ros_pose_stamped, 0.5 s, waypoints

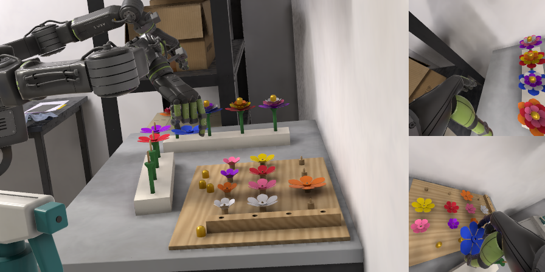R 396 -406 151, 2 -1 -100, 16 -99 1, 43, tips 15 7 124, 15 87 125, 7 43 71, -10 40 63, -22 40 57. L 646 36 236, 0 0 -100, -100 0 0, 96, tips 15 12 123, 21 -106 124, 4 -106 125, -13 -107 122, -28 -104 102. Base. Camera -398 -1589 482, 56 79 -24, 80 -59 -10
right_pose: {position: {x: 0.3963, y: -0.4063, z: 0.1515}, orientation: {x: 0.997, y: 0.082, z: 0.008, w: 0.003}}
right_gripper: {position: 0.0434}
right_thumb: {thumb_x: 0.0153, thumb_y: 0.0066, thumb_z: 0.1240}
right_index: {index_x: 0.0148, index_y: 0.0867, index_z: 0.1251}
right_middle: {middle_x: 0.0066, middle_y: 0.0432, middle_z: 0.0706}
right_ring: {ring_x: -0.0101, ring_y: 0.0404, ring_z: 0.0629}
right_little: {little_x: -0.0217, little_y: 0.0396, little_z: 0.0567}
left_pose: {position: {x: 0.6456, y: 0.0364, z: 0.2359}, orientation: {x: 0.707, y: -0.707, z: -0.001, w: 0.000}}
left_gripper: {position: 0.0960}
left_thumb: {thumb_x: 0.0151, thumb_y: 0.0120, thumb_z: 0.1231}
left_index: {index_x: 0.0211, index_y: -0.1056, index_z: 0.1242}
left_middle: {middle_x: 0.0040, middle_y: -0.1062, middle_z: 0.1253}
left_ring: {ring_x: -0.0126, ring_y: -0.1069, ring_z: 0.1215}
left_little: {little_x: -0.0282, little_y: -0.1044, little_z: 0.1022}
base: {forward: 0.0000, left: 0.0000, turn_left: 0.000}

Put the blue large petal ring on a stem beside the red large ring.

right_pose: {position: {x: 0.3051, y: -0.3734, z: 0.1662}, orientation: {x: 1.000, y: -0.024, z: 0.001, w: 0.000}}
right_gripper: {position: 0.0286}
right_thumb: {thumb_x: 0.0159, thumb_y: 0.0095, thumb_z: 0.1240}
right_index: {index_x: 0.0150, index_y: 0.0837, index_z: 0.1252}
right_middle: {middle_x: 0.0065, middle_y: 0.0432, middle_z: 0.0714}
right_ring: {ring_x: -0.0102, ring_y: 0.0405, ring_z: 0.0635}
right_little: {little_x: -0.0213, little_y: 0.0393, little_z: 0.0570}
left_pose: {position: {x: 0.6460, y: 0.0366, z: 0.2356}, orientation: {x: 0.707, y: -0.707, z: -0.001, w: 0.000}}
base: {forward: 0.0000, left: -0.0001, turn_left: 0.000}
